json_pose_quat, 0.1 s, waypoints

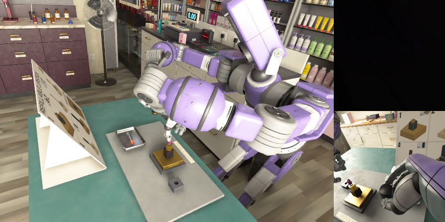R 472 -159 155, -12 69 -71, 98 17 0, 18, tips 14 30 123, 25 63 125, 5 63 125, -10 43 56. L 494 35 149, 0 0 -100, 92 40 0, 36, tips 15 -21 124, 24 -72 125, 6 -72 125, -10 -40 66. Base. Camera 802 490 566, -44 -73 -52, -88 47 8
{"right": {"position": [0.472, -0.159, 0.155], "rotation": [0.291, -0.594, -0.709, -0.245], "gripper": 0.018, "thumb": [0.014, 0.030, 0.123], "index": [0.025, 0.063, 0.125], "middle": [0.005, 0.063, 0.125], "ring": [-0.010, 0.043, 0.056]}, "left": {"position": [0.494, 0.035, 0.149], "rotation": [0.002, 0.547, 0.837, 0.001], "gripper": 0.036, "thumb": [0.015, -0.021, 0.124], "index": [0.024, -0.072, 0.125], "middle": [0.006, -0.072, 0.125], "ring": [-0.010, -0.040, 0.066]}, "base": [0.000, 0.000, 0.000]}

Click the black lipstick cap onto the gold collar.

{"right": {"position": [0.484, -0.086, 0.172], "rotation": [0.257, -0.622, -0.700, -0.240], "gripper": 0.004, "thumb": [0.018, 0.056, 0.113], "index": [0.021, 0.045, 0.118], "middle": [0.006, 0.053, 0.121], "ring": [-0.010, 0.042, 0.056]}, "left": {"position": [0.488, 0.103, 0.158], "rotation": [-0.006, 0.225, 0.974, -0.001]}}
